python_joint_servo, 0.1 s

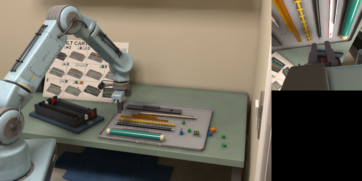R joints -54 44 -11 94 -3 52 38, 430 398 859, -3 -4 -100, -24 -97 4, 20. Torso joints 491. Base. Camera 447 -1078 1529, 3 93 -37, 100 -4 -2
arm.servo_j([-0.949, 0.776, -0.193, 1.648, -0.055, 0.914, 0.670])
arm.gripper.move(0.020)
torso.move(0.491)
base.move(0.000, 0.000, 0.000)

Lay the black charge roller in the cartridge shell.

arm.servo_j([-0.913, 0.789, -0.202, 1.651, -0.010, 0.848, 0.698])
